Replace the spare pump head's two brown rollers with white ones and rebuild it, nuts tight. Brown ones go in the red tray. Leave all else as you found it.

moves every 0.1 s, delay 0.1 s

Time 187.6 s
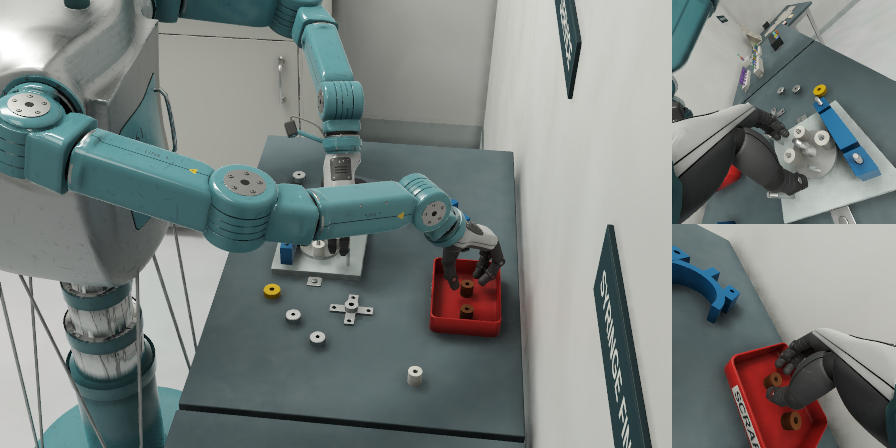C537 R558756549500600500592500540031t515524624i524570626m506570625e472694510 L505753576500600500491500600065t515492624i524415626m506409625e485694668

R490481481500503500500 L508468503500497500500
R482490464500506500500e485488457 L516479507500494500500m500501500
R474498450500508500500e478491448 L529490513500490500500m501498500
R471500443500509501500e471493447 L543497520500486500500e499494507
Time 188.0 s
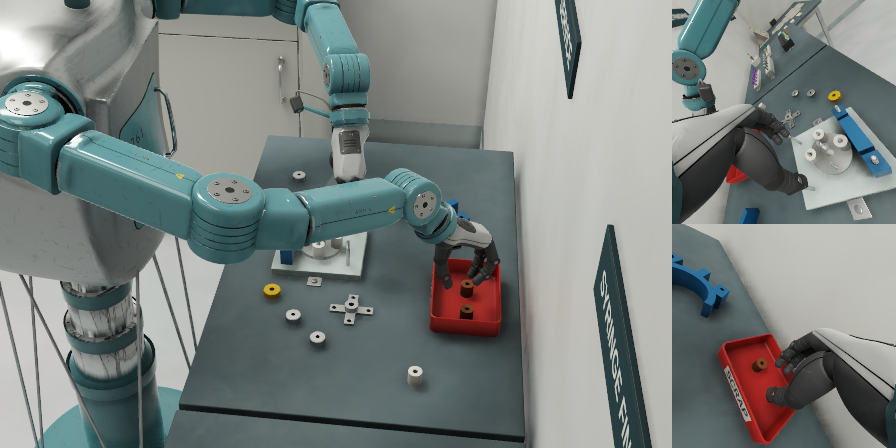C537 R553750538501600500594500533031t515524624i524570626m506570625e469689498 L510742578500600500485500599061t515492625i524415626m506416625e486688670

R469501441500509501500e467495451 L552500524500482500500
R469500441500509501500e464495456 L556500525500481500500
R471501445500508500500e465496463 L555500525500481500500
R475502453500507500500 L555500525500481499500
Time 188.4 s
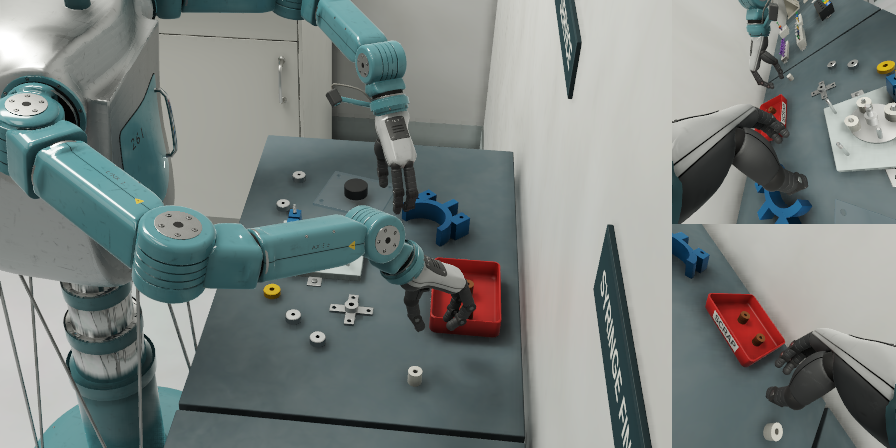C537 R540750513500600500598500520031t515524624i524570626m506570625e456686476 L532742589499600500461500592062t515492625i524415626m506415625e485687672

R483506468500505501500 L549505522500483499500
R492513483500503501500 L539515518500487499500
R497514494 L526521512500491499500
L512521505
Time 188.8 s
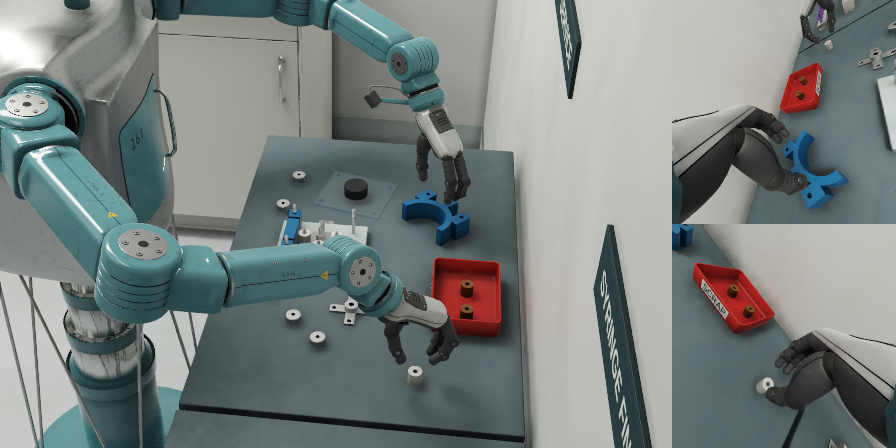C537 R534754501500600500599500514031t515524624i524570626m506570625e447686468 L550746598500600500441500581062t515492625i524415626m506415625e486688668

R500502500 L503515501
L500507500
hold
hold
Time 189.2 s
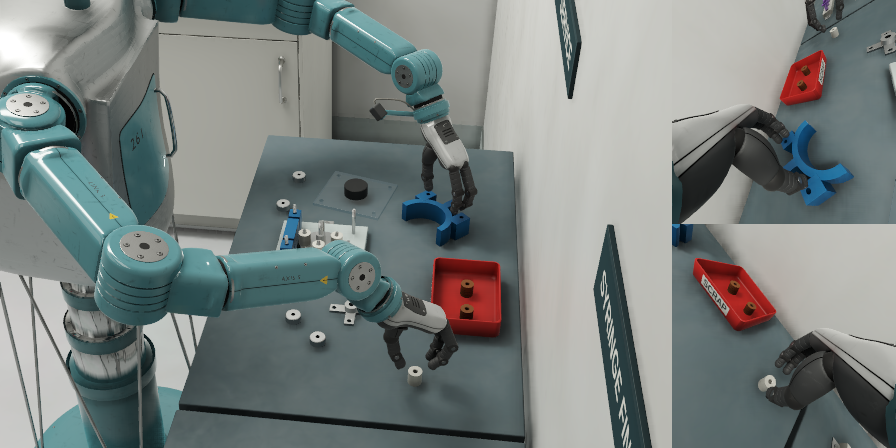C537 R534755501500600500599500514031t515524624i524570626m506570625e447687468 L552751599501600500440500580062t515492625i524415626m506415625e486692666

hold
R500506501
R500513501
R500516500
R501513500
